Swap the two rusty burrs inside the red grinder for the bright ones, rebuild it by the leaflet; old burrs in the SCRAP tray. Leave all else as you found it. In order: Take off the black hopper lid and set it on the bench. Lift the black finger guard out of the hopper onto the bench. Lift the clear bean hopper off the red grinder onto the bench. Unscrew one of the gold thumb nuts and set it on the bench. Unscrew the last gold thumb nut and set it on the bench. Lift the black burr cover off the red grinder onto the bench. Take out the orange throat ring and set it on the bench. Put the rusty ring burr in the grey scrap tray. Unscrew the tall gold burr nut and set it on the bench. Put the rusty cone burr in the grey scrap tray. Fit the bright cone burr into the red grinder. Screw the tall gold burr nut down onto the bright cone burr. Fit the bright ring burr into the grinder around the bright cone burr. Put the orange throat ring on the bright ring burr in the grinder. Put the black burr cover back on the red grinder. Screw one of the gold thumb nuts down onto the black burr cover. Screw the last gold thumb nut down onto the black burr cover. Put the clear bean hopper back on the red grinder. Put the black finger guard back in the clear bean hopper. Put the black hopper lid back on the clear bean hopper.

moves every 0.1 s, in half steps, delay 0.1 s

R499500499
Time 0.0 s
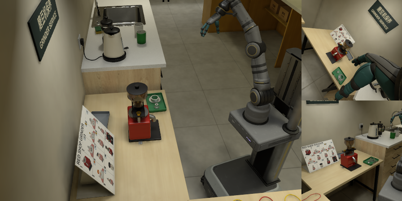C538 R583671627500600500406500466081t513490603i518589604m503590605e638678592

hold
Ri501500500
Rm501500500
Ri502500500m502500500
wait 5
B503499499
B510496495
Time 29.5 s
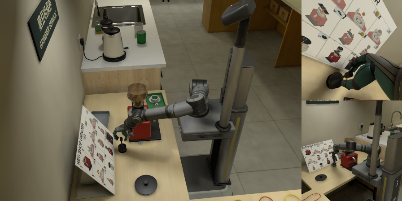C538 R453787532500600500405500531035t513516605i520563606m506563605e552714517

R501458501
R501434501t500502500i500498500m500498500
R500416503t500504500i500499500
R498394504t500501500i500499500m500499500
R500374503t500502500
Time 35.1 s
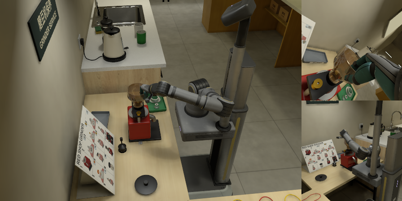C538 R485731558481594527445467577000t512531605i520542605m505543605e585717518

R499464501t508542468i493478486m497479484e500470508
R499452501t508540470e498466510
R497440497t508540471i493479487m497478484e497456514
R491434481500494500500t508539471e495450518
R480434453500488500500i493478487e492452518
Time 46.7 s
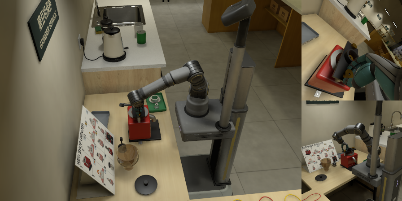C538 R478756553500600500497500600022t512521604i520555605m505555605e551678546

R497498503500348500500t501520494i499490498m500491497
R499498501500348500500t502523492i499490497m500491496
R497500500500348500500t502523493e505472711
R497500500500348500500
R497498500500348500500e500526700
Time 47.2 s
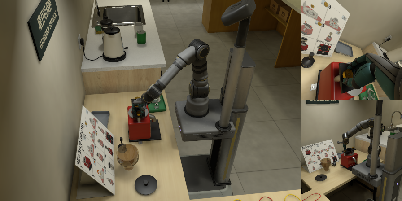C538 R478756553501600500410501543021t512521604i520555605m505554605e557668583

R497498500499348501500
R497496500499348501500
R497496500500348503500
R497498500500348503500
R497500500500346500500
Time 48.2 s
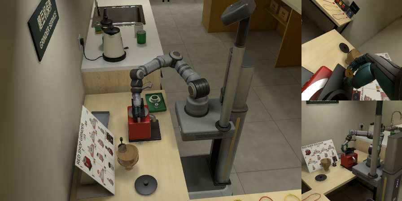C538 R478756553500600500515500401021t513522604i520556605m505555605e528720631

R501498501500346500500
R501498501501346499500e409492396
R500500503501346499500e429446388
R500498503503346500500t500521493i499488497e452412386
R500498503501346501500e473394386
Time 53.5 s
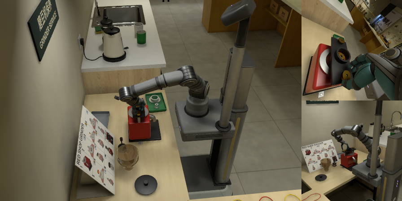C538 R478753553499600500577500564034t513516604i520562606m505562605e534689540

R500516503499610499500e453522517
R500510503499574499500
hold
hold
hold
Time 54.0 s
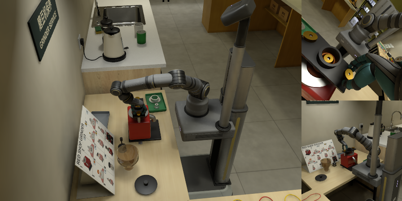C538 R478756553500600500600500507034t513516604i520562606m505562605e528692542

hold
Rt500505500i500493499m500495500
hold
R500500500t500505500i500494500m500495500
Rt500504500i500496500m500495500
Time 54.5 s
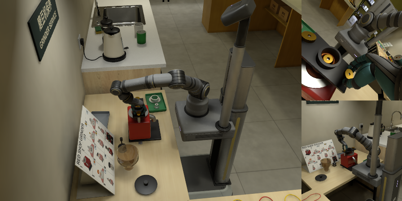C538 R478756553500600500600500507024t513520605i521557605m505557605e528692542

Rt500499500i500501500m500495500
Rt500503499i499498499m500499499
R499500501t501512497i499494498m500496498
Rt501517496i499491498m500494497
R499500501500488500500t501515496
R500500503500460500500t501515496m499493498
R500500503500422500500t502515496i498491498e529502470
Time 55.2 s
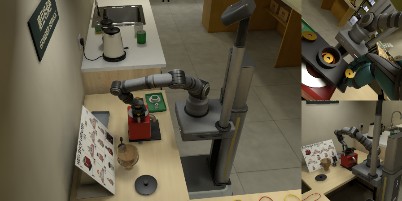C538 R478756553500600500599500513021t513522604i521556605m505556605e528692542

R500498503499386501500
R499498501500362500500t502516495m500493497
R499498501500350500500t501517495m500492497e587454490
R499498501501346499500t501518494i498490497
R499498501500346500500t501519494e599426542
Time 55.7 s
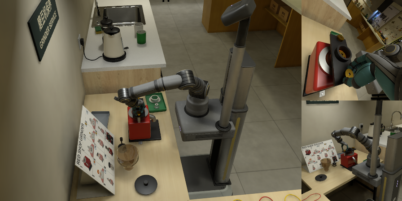C538 R478756553500600500549500587021t513522604i520555605m505555605e542687538

R497498503500346500500
R497498503500346500500t501520493i499489496m500491496e585418604
R497498503501344501500e563420644
R497498503501344501500i499490497m500492497
R497500503500344500500e495454742
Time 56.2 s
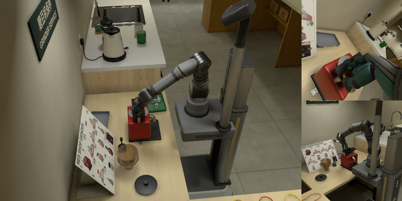C538 R478756553500600500444500583020t513521604i520554605m505554604e558671559

R497502500499344499500
R497500500499346499500e478528747
R497498500499346501500t499521493
R497496503500348503500
R497496503500350503500
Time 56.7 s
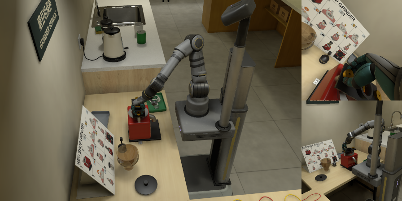C538 R478756553501600500401501487020t512522604i520555605m504555605e555676608

R496498504499352501500
R494500503499350501500
R496500501499346499500
R496500501500344500500e387676534
R499500501499342499500
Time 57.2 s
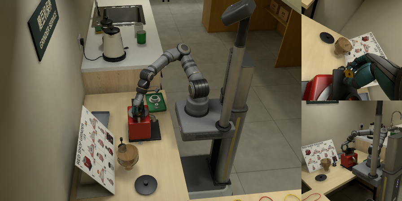C538 R478756553500600501464501407020t513522604i520555605m504555605e539711635

R499500501499344499500
R499500501500344497500
R499498501501344499500e389532407
R499500501501344499500e399504394
R499500501501344499500e422458390
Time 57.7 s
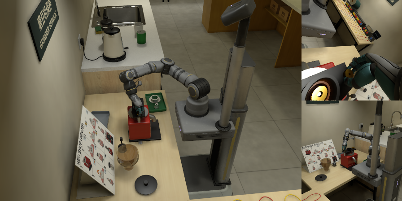C538 R478756553499600500567500426020t513522604i520555605m504554605e516725621

R499498501501344499500e446414386
R499498501500344500500e467394386
R499496501500352500500e488394393
R497496503500370500500e502408411
R497496503503400500500e509430434
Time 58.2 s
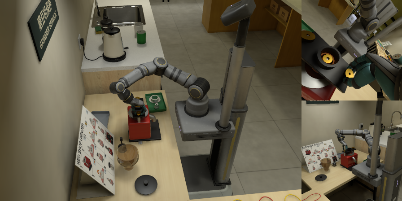C538 R478756553500600499597500523020t513522604i520555605m504554604e509707599

R497496503503440500500
R499496501501472501500
hold
hold
hold
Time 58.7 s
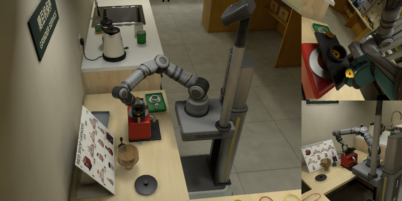C538 R478756553500600500587500549020t513522604i521555605m504555605e509702595

R499496501501504501500t499512496i499494498m501495498
R499494501501514501500t500502500i500499500m500499500
R499488501501554501500t500499500i500501500m500501500
R500482503501598501500t500499500i500501500m499501500
R498478504500634500500t500498500i500502500m500502500
R498476504500648500500t500498500i500502500m500502500
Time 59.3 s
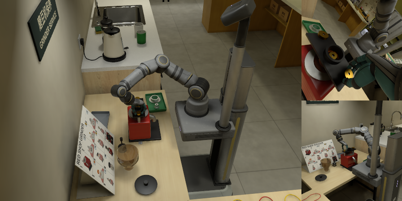C538 R478755553500600500598500518025t513520604i521557605m504557605e512700598

R499482501500650500500t500496500i499505500m500505500
R499488501500652500500t500497500m500504500
R499492501499652499500m501503500
R499494501497652500500
R499496501497652500500e625424526
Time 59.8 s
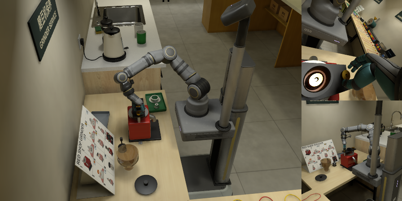C538 R478752553500600501564501423033t513517604i520562605m505562605e528690611

R499498501500652500500
R499498501500652500500
R499498501500650500500
R500502503500646500500e621432412
R498504504500638500500e601452417
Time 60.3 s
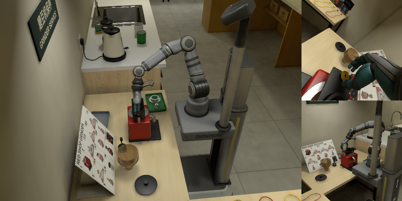C538 R478751553500600500463500407033t513517604i520562605m505562605e555673602

R498506504500620500500e576470429
R497502503499600501500
R499500501499582501500e539488445
R500500500497574500500
R499500499497574500500
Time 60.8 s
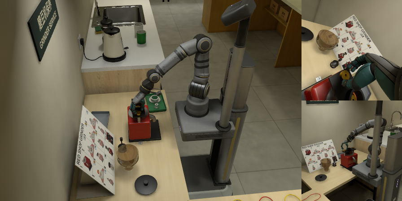C538 R478752553500600501408501460033t513517604i520562605m505562605e566668589

R499500499499578499500
R497498500500582503500
R496496501500586503500
R494498503500604503500e460496460
R496500501500626500500
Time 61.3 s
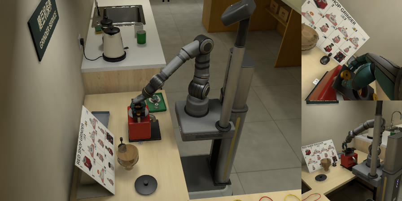C538 R478752553501600500401501515033t513517604i520562605m505562605e563668585

R496500501501642501500
R499498501501650501500e462520339
R500498500501650501500
R501494499501650501500
R500494497500650503500e446570359
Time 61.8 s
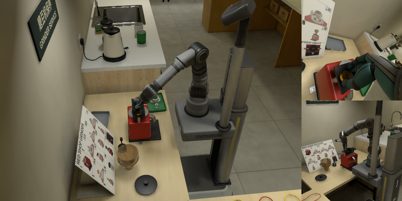C538 R478752554501600500460500592033t513517604i520562605m505562605e555672556

R500500500500650500500
R500506500500650500500e408574430
R500508500499648499500
R501512499499648499500e409560484
R501514501499646499500e416550501
